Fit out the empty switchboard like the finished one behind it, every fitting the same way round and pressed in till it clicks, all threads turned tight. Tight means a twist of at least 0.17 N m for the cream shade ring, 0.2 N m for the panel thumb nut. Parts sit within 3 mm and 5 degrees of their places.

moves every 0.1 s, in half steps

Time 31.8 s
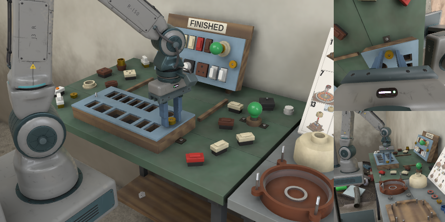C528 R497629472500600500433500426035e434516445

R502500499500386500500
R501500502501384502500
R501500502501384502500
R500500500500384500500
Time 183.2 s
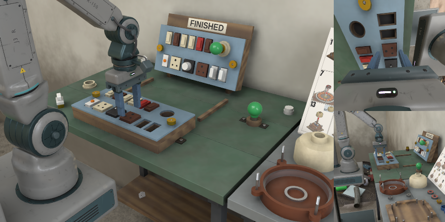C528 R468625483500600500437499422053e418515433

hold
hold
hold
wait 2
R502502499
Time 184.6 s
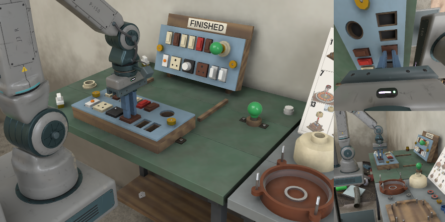C528 R468629483500600500437500422014e420514435

R500516500
R500522500
R500524500
R501500502
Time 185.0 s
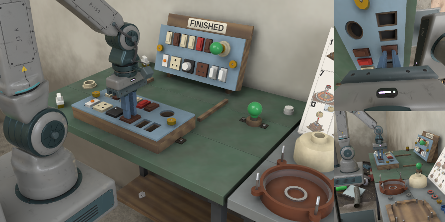C528 R468629483500600500437500422014e420514436

hold
R500502500
hold
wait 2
R499498498
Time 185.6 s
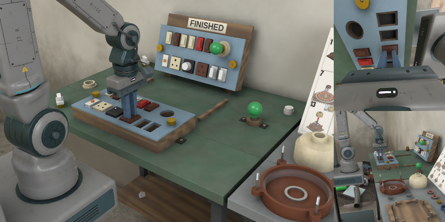C528 R468629483500600500437500422014e420514436

R499480498
R499464498
R500470500
hold
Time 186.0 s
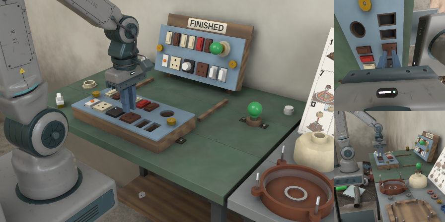C528 R468624483500600500437500422014e418515432

hold
R500500500
R497500502500498500533
R482498513500492500500
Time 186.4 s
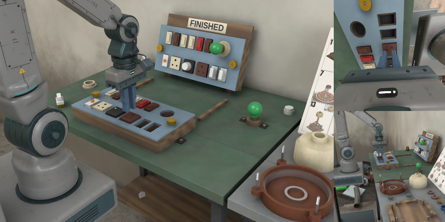C528 R468624483500600500437499422014e418515432

R463496528500482500500
R437494547500464500500
R416494562500444500500
R400494571500426500500
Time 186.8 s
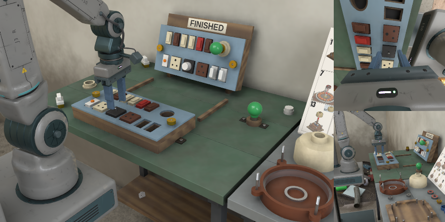C528 R456623492500600499459499409047e417515431

R394496577500414500500
R390498581499414503500
R388498582499422503500
R388500582501444502500
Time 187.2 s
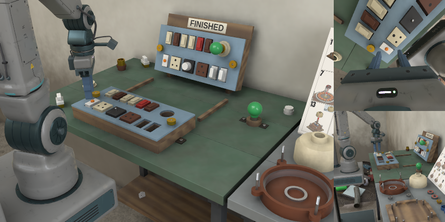C528 R433622508501600499517499401047e418514438

R392504580501466502500
R400510576501484502500
R410516568
R429520552
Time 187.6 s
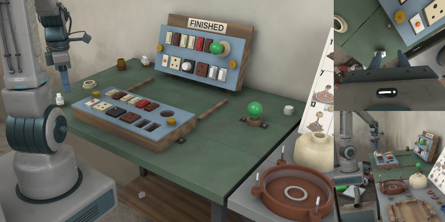C528 R412624524501600499533499405047e419515452

R450522538
R472520520
R489516509
R498510504
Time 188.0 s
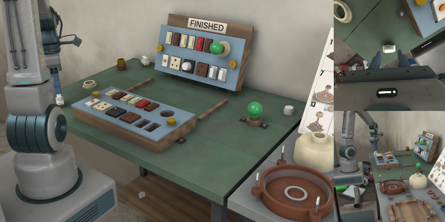C528 R405628529500600499532499405047e419517460

hold
R500502500
hold
hold
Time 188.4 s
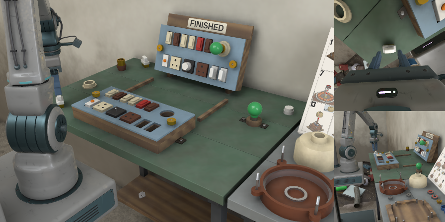C528 R405629529500600499532499405047e419517461

hold
R500508500
R500518500
R502526499
R502524499
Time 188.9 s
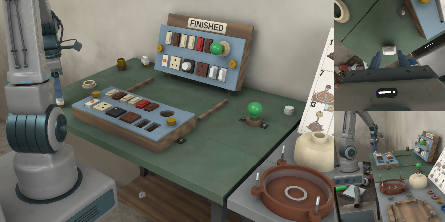C528 R405632529500600499532499405047e419518463

R500520500
R500514500
hold
hold
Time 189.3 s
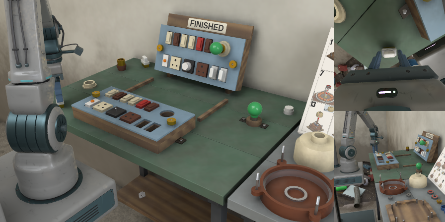C528 R405635529500600499532499405047e419518465

hold
R500500500500500500472
hold
hold
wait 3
